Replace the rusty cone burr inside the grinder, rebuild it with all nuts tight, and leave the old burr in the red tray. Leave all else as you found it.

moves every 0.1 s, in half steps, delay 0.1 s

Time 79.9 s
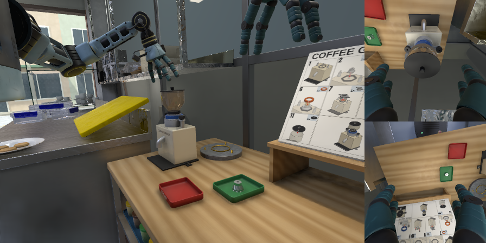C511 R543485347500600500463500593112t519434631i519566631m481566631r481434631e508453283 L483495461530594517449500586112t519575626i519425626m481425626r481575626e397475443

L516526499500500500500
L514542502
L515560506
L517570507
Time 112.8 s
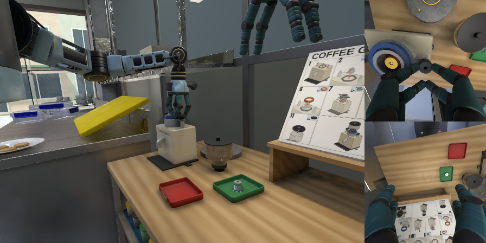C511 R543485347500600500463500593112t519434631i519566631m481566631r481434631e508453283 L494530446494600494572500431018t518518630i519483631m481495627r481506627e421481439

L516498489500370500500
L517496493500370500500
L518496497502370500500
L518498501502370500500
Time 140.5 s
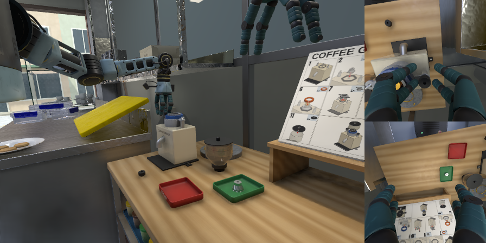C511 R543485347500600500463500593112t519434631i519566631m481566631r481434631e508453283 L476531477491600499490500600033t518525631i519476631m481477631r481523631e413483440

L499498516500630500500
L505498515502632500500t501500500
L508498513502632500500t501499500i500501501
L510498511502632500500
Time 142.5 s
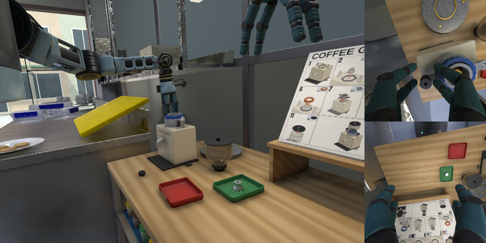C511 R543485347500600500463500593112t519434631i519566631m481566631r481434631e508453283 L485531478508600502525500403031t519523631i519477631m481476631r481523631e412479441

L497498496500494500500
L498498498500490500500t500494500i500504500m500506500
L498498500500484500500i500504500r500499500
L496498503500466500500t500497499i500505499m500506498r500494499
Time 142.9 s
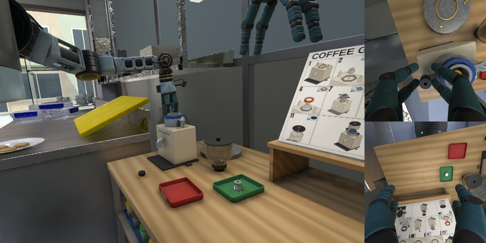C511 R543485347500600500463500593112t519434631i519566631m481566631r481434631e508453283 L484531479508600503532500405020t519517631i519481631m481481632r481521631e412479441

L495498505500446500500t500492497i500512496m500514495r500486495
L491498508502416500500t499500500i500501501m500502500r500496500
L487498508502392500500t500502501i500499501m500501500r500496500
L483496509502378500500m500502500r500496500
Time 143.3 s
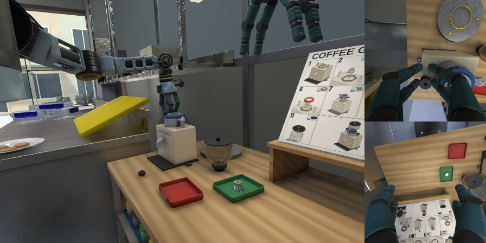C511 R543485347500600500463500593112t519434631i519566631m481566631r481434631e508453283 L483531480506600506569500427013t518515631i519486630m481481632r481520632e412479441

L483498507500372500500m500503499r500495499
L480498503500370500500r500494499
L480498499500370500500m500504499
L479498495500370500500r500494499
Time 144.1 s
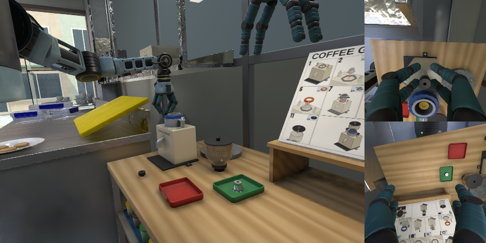C511 R543485347500600500463500593112t519434631i519566631m481566631r481434631e508453283 L477530480494600505566500576017t519517631i519484631m481480632r481518632e412481441

L489498480500370502500
L492498479500370500500m500508498r500492498
L496498478500370500500r500492497
L500498478500370500500m500509497
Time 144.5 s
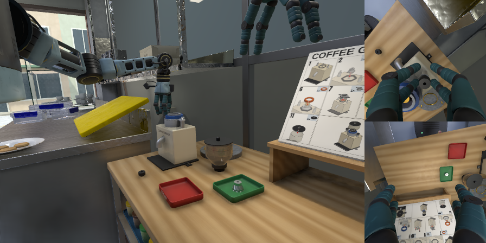C511 R543485347500600500463500593112t519434631i519566631m481566631r481434631e508453283 L475530477492600500502500600017t519517631i519484631m481480632r481518632e412483440

L504498477500370500500m500510497
L507498479500372500500r500492497
L509498482500378500500m500510497
L508498489500414500500m500511497r500491497
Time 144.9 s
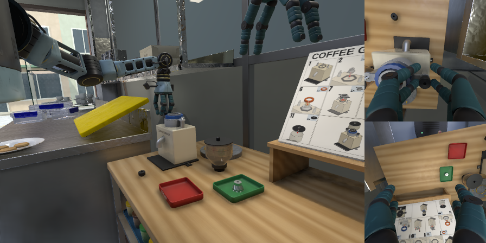C511 R543485347500600500463500593112t519434631i519566631m481566631r481434631e508453283 L477530474494600495432499573017t519517631i519484631m481481632r481518631e413484440

hold
L499498496500486498500m500511496
Lm500511496r500490496
Lm500512496
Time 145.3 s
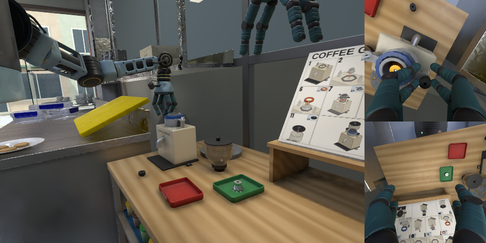C511 R543485347500600500463500593112t519434631i519566631m481566631r481434631e508453283 L477530473495600494419500558017t519517631i519484631m481481631r481518631e413485440

hold
L498498498500504500500t500506500i500493500m500506497r500496497
L496498501500524500500m500504497r500497497
L494498503500550500500r500498497
L491496508500582500500m500503497r500499498
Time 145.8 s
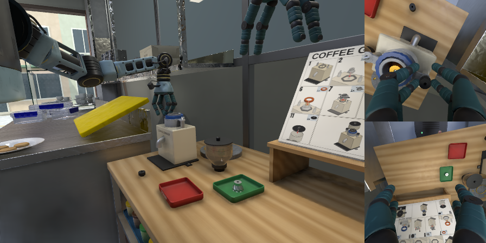C511 R544485347500600500463500593112t519434631i519566631m481566631r481434631e508453283 L477531474495600494427500568028t519522631i519478631m481481630r481519630e413484440

L489496510500608500500t500501500m500502498r500500499
L490496514502626500500m500501499r500501500
L492498515502632500500m500500499r500501501
L497498517502632500500m500499500r500501501
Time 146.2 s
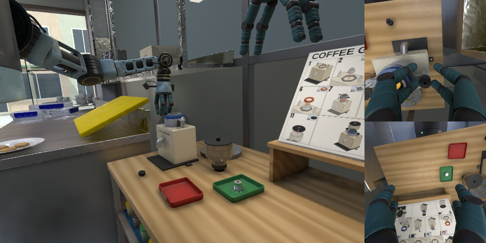C511 R543485347500600500463500593112t519434631i519566631m481566631r481434631e508453283 L476530477492600499488500599030t519523631i519477631m481480629r481520629e412483440

L501498516500632502500r500502501
L505498515500632502500m500499501r500503501
L508498513500634500500m500498501
L512496512502634498500m500497502r500502501
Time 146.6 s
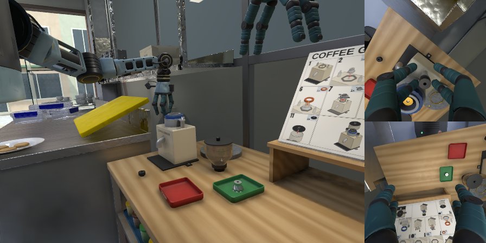C511 R543485347500600500463500593112t519434631i519566631m481566631r481434631e508453283 L476531480493600504555501583030t519523631i519477631m481479630r481522630e413481441

L513496508502634500500m500498501
L517496503502632500500
L518498501500632500500
L518498497500632500500
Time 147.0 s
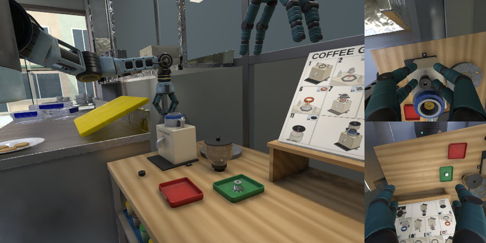C511 R543485347500600500463500593112t519434631i519566631m481566631r481434631e508453283 L480530482499600508600501507030t519523631i519477631m481477631r481523631e412480441

L517498493500632498500
L516498489500632498500
L514498486500632498500
L511498482500634500500
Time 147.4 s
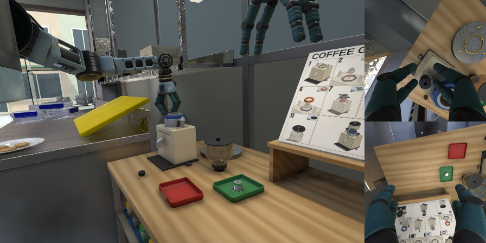C511 R543485347500600500463500593112t519434631i519566631m481566631r481434631e508453283 L483530481505600506581500441030t519523631i519477631m481477631r481524631e412479441

L509498480502626500500
L506498485500588500500
L501498492500544498500
hold
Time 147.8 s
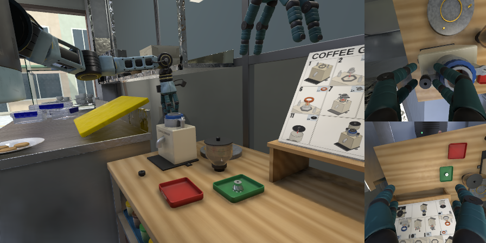C511 R543485347500600500463500593112t519434631i519566631m481566631r481434631e508453283 L485531478508600502527500404030t519523631i519477631m481477631r481523631e412479441

hold
L499496496500500500500
hold
L499498496
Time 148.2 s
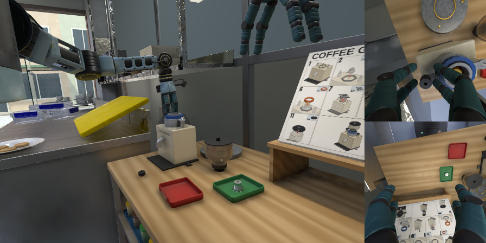C511 R543485347500600500463500593112t519434631i519566631m481566631r481434631e508453283 L485530478508600502524500403030t519523631i519477631m481477631r481523631e412479441

hold
hold
hold
L495498497
hold
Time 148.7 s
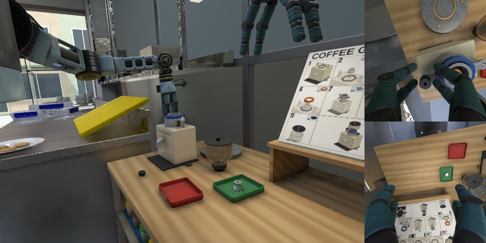C511 R543485347500600500463500593112t519434631i519566631m481566631r481434631e508453283 L484531478508600502524500403030t519523631i519477631m481477631r481523631e412479441

hold
hold
L500498498500498500500t500494500i500505500m500505500r500495500
L500498498500496500500
L500498498502490500500r500495500
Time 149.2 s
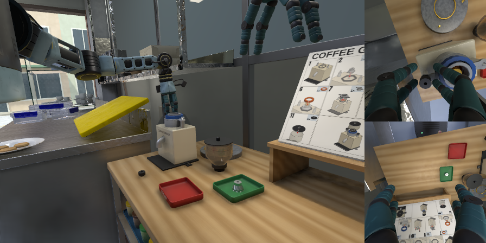C511 R543485347500600500463500593112t519434631i519566631m481566631r481434631e508453283 L484531478508600502526500403022t519518631i519480631m481480631r481520631e412479441

L498498498502484500500i500502500m500502500r500498500
L496498501500466500500t500495498i500508497m500508497r500491497
L495498505500446500500t500489495i500516493m500517493r500482493
L491498508500416500500t500486494i500521491m500522490r500477490
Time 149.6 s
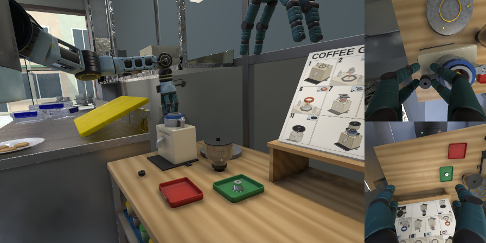C511 R543485347500600500463500593112t519434631i519566631m481566631r481434631e508453283 L484531479507600503543500410010t519513630i519487629m481482630r481518631e412479441

L487496510500392500500t500490495i500515493m500520491r500479490
L484496511500376500500t500508504i500490505m500501501r500499501
L481496507500370500500
L480496503502370500500
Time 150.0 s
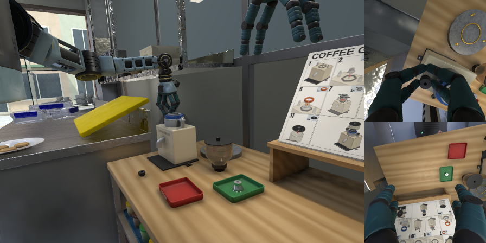C511 R543485347500600500463500593112t519434631i519566631m481566631r481434631e508453283 L482530481504600507591500458007t519513630i519489629m481482631r481519632e411479441

L480498499502370500500t500504501
L479498497500368500500i500497501r500496499
L481498493500368500500m500503500
L482498489500368500500r500495499
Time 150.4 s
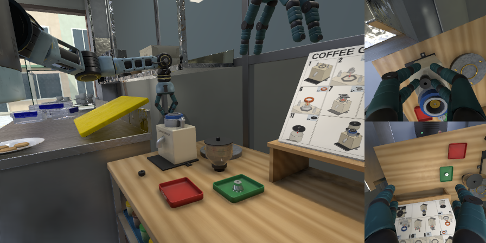C511 R543485347500600500463500593112t519434631i519566631m481566631r481434631e508453283 L478530481498600508593500536017t519517631i519484631m481481632r481519632e411480441

L483498485500368502500
L485498482500368500500m500504499r500495498
L487500480500370500500m500505499r500495498e509516494
L492498479500370500500
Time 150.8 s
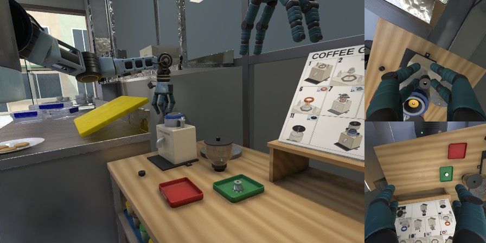C511 R543485347500600500463500593112t519434631i519566631m481566631r481434631e508453283 L476530478493600503531499595017t519517631i519483631m481481632r481519632e412481441

L496498478498368500500r500494498
L500498478498368500500m500505498
L503498479500368500500m500506498
L507498481500370500500r500493498
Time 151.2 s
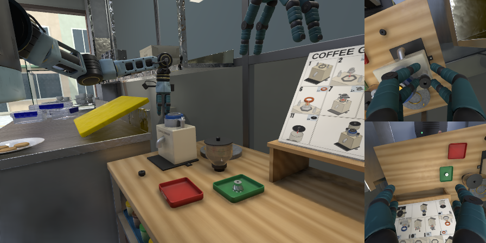C511 R543485347500600500463500593112t519434631i519566631m481566631r481434631e508453283 L476530475493600497462500593017t519517631i519483631m481481632r481518632e413483440

L509498482500376500500
L506498487500414500500m500507498
L503498491500456500500r500493497
L499498496500486500500m500507497
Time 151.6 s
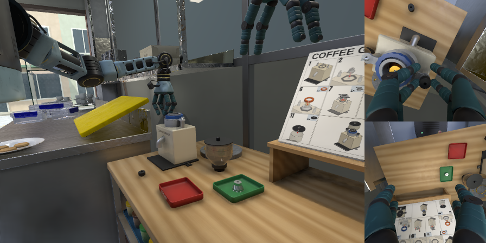C511 R543485347500600500463500593112t519434631i519566631m481566631r481434631e508453283 L477530473495600494418500557017t519517631i519483631m481481632r481518631e413485440

Lm500508497r500492497
hold
L497498496500504500500t500506500i500493500m500501498r500499498
L496498499500524500500t500507500m500500498r500500498
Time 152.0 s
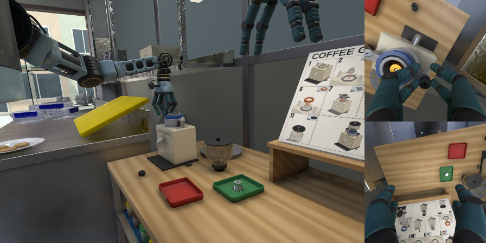C511 R543485347500600500463500593112t519434631i519566631m481566631r481434631e508453283 L477530473495600493418500557019t519518631i519482631m481481631r481518631e413485440

L492498501500550500500m500499498r500501498
L491498508500584500500i500495500r500501499
L489496510500610500500i500498500m500499499r500502500
L490498514500626500500m500498500r500503501
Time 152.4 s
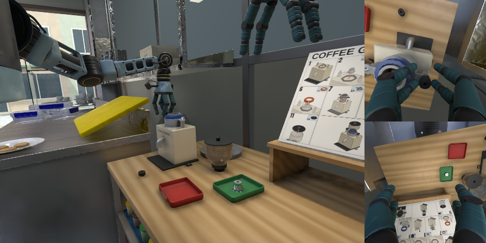C511 R543485347500600500463500593112t519434631i519566631m481566631r481434631e508453283 L476530475492600496457500590032t519524631i519476631m481479629r481520630e413484440

L492496515500632500500r500503501
L497498517502634500500m500498501r500503501
L501498516502634500500r500502501
L507498515502634500500m500498501
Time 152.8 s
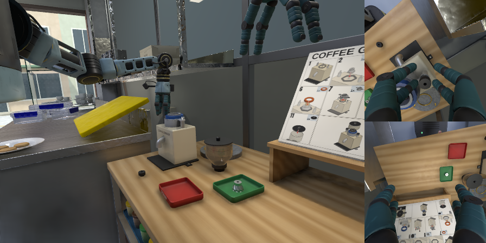C511 R543485347500600500463500593112t519434631i519566631m481566631r481434631e508453283 L476530479492600503536500593032t519524631i519476631m481477630r481523631e412482441

L509498515500634500500m500499501
L512498512500634500500
L513496508500634500500
L517498503502634500500
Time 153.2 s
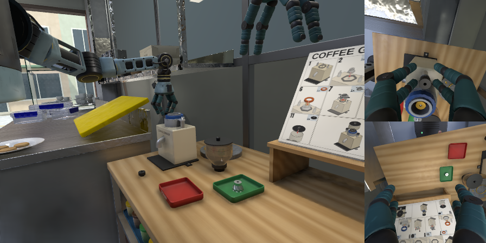C511 R543485347500600500463500593112t519434631i519566631m481566631r481434631e508453283 L478530481496600507593501537032t519524631i519476631m481477631r481524631e412480441

L518498501502634500500
L518498497502634500500
L517496493500634498500
L516496489500634498500
